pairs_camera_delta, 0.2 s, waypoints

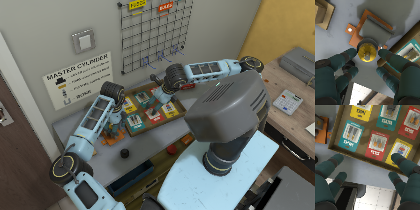R 3 -4 1019, -29 45 84, 66 -55 52, 78, tips 18 -47 131, 19 47 131, -19 47 131, -19 -47 131. L -176 96 1003, -7 64 76, 38 -69 62, 35, tips 18 25 131, 19 -26 131, -19 -25 131, -19 24 131. Base. Camera 933, 8 -64 -76

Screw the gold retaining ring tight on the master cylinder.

R: position x=-1 y=+0 z=-1 grip=+1 thumb thumb_x=+0 thumb_y=+0 thumb_z=+0 index index_x=+0 index_y=+0 index_z=+0 middle middle_x=+0 middle_y=+0 middle_z=+0 ring ring_x=+0 ring_y=+0 ring_z=+0 | L: position x=+0 y=-9 z=+8 rotation rx=+2.7 ry=-24.9 rz=-29.4 grip=-1 thumb thumb_x=+0 thumb_y=+0 thumb_z=+0 index index_x=+0 index_y=+0 index_z=+0 middle middle_x=+0 middle_y=+0 middle_z=+0 ring ring_x=+0 ring_y=+0 ring_z=+0 | base forward=+0 left=+0 turn_left=+0.0
